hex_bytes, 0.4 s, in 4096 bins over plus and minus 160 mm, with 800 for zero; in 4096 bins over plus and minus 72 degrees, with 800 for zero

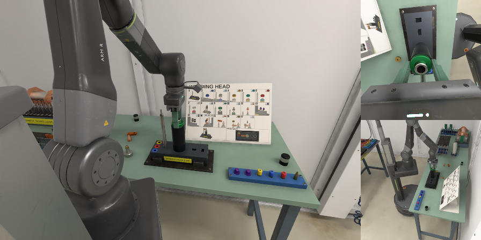R -29 314 587, 0 100 0, -21 0 -98, 49. Base. Camera 504, -3 46 89, 100 6 0

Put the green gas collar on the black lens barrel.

8008008007FD7FF801779800800800
